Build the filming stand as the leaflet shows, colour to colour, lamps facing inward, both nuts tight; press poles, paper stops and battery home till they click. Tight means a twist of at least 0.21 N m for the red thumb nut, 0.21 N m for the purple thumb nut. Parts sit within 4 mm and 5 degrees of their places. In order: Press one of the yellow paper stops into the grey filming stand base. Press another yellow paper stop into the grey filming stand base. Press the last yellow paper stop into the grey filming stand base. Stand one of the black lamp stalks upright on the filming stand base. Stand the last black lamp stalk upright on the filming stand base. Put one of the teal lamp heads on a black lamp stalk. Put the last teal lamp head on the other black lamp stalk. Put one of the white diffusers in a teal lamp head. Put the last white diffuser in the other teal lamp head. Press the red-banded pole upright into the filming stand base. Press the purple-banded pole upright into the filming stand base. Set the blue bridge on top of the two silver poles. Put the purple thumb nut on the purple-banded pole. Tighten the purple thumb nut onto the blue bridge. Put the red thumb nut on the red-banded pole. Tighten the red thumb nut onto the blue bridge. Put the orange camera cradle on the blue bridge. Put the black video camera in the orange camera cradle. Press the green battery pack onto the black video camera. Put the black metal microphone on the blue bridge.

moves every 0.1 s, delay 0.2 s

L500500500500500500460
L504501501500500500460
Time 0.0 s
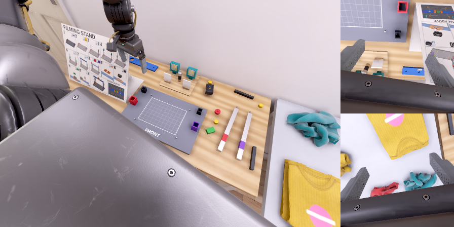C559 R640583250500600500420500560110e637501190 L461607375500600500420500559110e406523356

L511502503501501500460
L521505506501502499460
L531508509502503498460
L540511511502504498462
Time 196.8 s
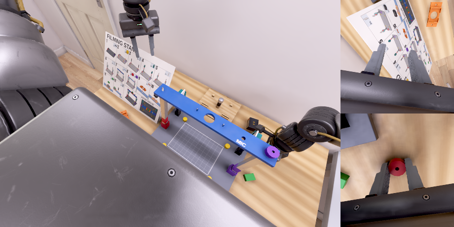C559 R601663293500600500561500579028e633561252 L478584363500600500402500479042e419501352

R500486500
R500475500
R499466500
R500455500
R500449500e503461496
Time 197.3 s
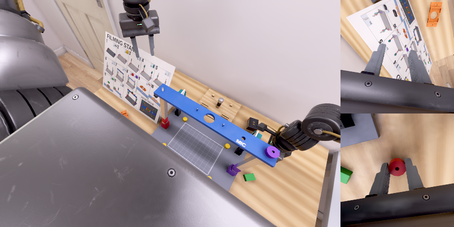C559 R601656293500600500561500579028e634555251 L478584363500600500402500479042e419501352

R500444500
R499445500e499454495
R500445500e496450494
R500444500e494450492
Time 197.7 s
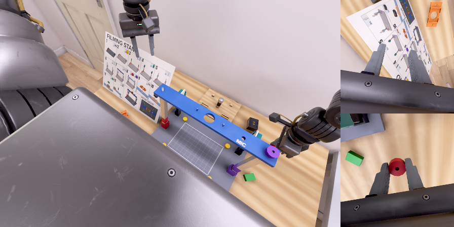C559 R601637293500600500561500579028e635542250 L478584363500600500402500479042e419501352

R500445500e492451490
R500448499e490453489
R500454500
R500463499
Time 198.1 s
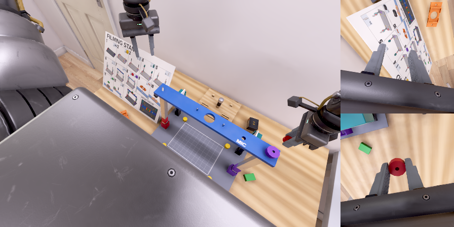C559 R601612293500600500561500579028e632517245 L478584363500600500402500479042e419501352

R500474500
R500483500
R500492500
hold
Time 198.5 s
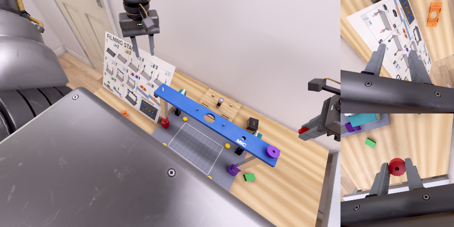C559 R601599293500600500561500579028e630510242 L478584363500600500402500479042e419501352

hold
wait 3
R500501500
hold
hold
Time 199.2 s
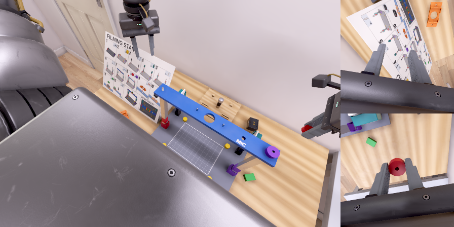C559 R601597293500600500561500579028e630509242 L478584363500600500402500479042e419501352

hold
B496500501
B483500504
B468500508
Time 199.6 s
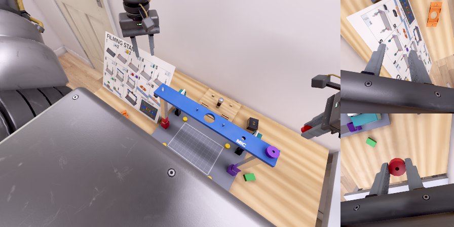C559 R601598293500600500561500579028e630509242 L478584363500600500402500479042e419501352

B458500511
B460500512
B471500509
L503501503 B487500506
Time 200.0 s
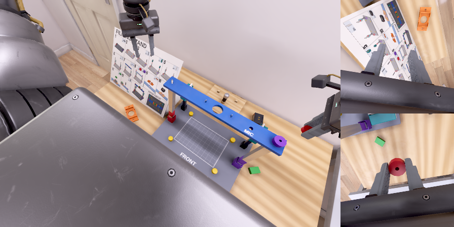C559 R601597293500600500561500579028e632510244 L478584363500600500402500479042e421501354

B498500512
R505504505 B502500527
L500501501 B501500545
R495497499 L494499497 B500500558
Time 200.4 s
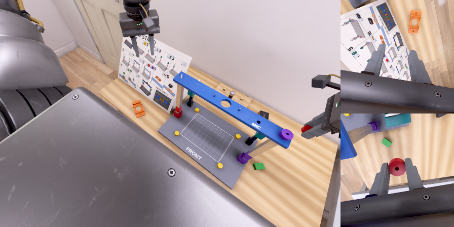C559 R601598293499600500561500579028e630509240 L478584363500600500402499479042e419501353

B500500568
R498499501500499499500 L497500500 B500500571
B500500569
B500500561
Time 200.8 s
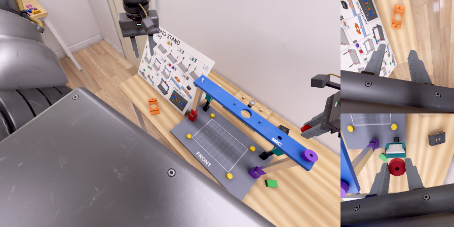C559 R601597293500600500560500580028e631509243 L478584363500600500402500479042e419501352

B500500551
R499499498 L500499498 B500500535
L501499499 B500500518
R502500499
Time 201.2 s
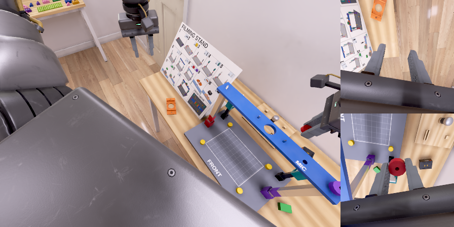C559 R601597293500600500560500580028e630509241 L477584363500600500402500479042e420501353

R503501498 L504499500
hold
hold
R499499500500501500500
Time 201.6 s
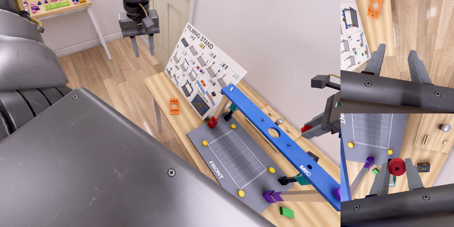C559 R601598293500600500560500580028e630509242 L478583363500600500402500479042e418501352

hold
hold
hold
R500500500
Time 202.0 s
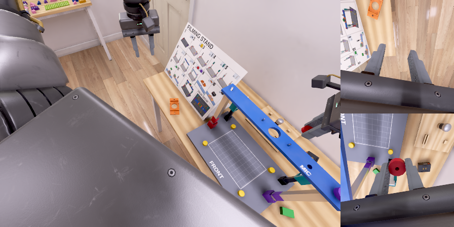C559 R601597293500600500561500579028e631509242 L478583363500600500402500479042e419501352

hold
R499498500500499500500
R499493500500497500500e496492499
R497487502500493500500e491483499
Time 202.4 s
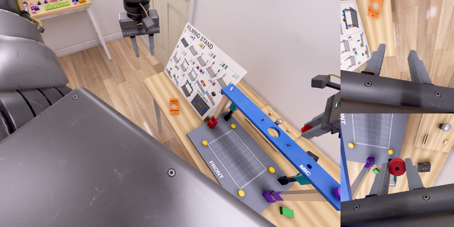C559 R601597293500600500561500579028e630509242 L478583363500600500402500479042e419501352

R491481506500489500500e485478503
R483478511500485500500e482479508
R476480517500482500500e479483515
R471484521500480500500
